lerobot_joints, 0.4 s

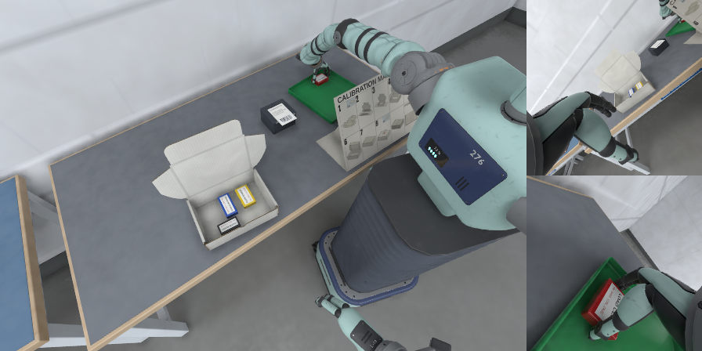R joints 25 87 -108 44 145 -60 129, 30 -793 19, -2 5 -100, -94 -34 0, 72, tips 13 -4 105, 18 84 106, 4 77 105. L joints 126 85 -142 119 -3 20 83, 437 216 263, 12 -22 -97, -46 85 -25, 68, tips 13 1 104, 17 -79 105, 3 -79 105. Torso joints 282. Base. Camera 562 214 842, -10 -53 -84, -96 26 -5
{"right_j1.pos": 24.8, "right_j2.pos": 87.2, "right_j3.pos": -108.4, "right_j4.pos": 43.9, "right_j5.pos": 145.4, "right_j6.pos": -59.9, "right_j7.pos": 128.8, "right_grip.pos": 90, "right_thumb_x.pos": 12.7, "right_thumb_y.pos": -4.3, "right_thumb_z.pos": 104.5, "right_index_x.pos": 17.6, "right_index_y.pos": 83.7, "right_index_z.pos": 105.9, "right_middle_x.pos": 3.9, "right_middle_y.pos": 77.4, "right_middle_z.pos": 105.5, "left_j1.pos": 126.4, "left_j2.pos": 85.1, "left_j3.pos": -141.8, "left_j4.pos": 119.0, "left_j5.pos": -2.8, "left_j6.pos": 20.0, "left_j7.pos": 83.4, "left_grip.pos": 84, "left_thumb_x.pos": 12.7, "left_thumb_y.pos": 1.4, "left_thumb_z.pos": 104.4, "left_index_x.pos": 17.4, "left_index_y.pos": -79.1, "left_index_z.pos": 105.2, "left_middle_x.pos": 3.3, "left_middle_y.pos": -79.3, "left_middle_z.pos": 105.0, "t1.pos": 281.7, "forward.pos": 0.0, "left.pos": 0.0, "turn_left.pos": 0.0}

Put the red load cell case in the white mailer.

{"right_j1.pos": 25.3, "right_j2.pos": 88.0, "right_j3.pos": -108.5, "right_j4.pos": 44.9, "right_j5.pos": 144.9, "right_j6.pos": -59.9, "right_j7.pos": 129.0, "right_grip.pos": 64, "right_thumb_x.pos": 12.8, "right_thumb_y.pos": 17.2, "right_thumb_z.pos": 105.6, "right_index_x.pos": 17.6, "right_index_y.pos": 73.1, "right_index_z.pos": 108.1, "right_middle_x.pos": 3.9, "right_middle_y.pos": 70.5, "right_middle_z.pos": 104.5, "left_j1.pos": 126.4, "left_j2.pos": 85.1, "left_j3.pos": -141.8, "left_j4.pos": 119.0, "left_j5.pos": -2.8, "left_j6.pos": 20.0, "left_j7.pos": 83.4, "left_grip.pos": 85, "left_thumb_x.pos": 12.7, "left_thumb_y.pos": 1.3, "left_thumb_z.pos": 104.5, "left_index_x.pos": 17.4, "left_index_y.pos": -80.1, "left_index_z.pos": 105.1, "left_middle_x.pos": 3.3, "left_middle_y.pos": -80.1, "left_middle_z.pos": 105.0, "t1.pos": 281.7, "forward.pos": 0.0, "left.pos": -0.1, "turn_left.pos": 0.0}
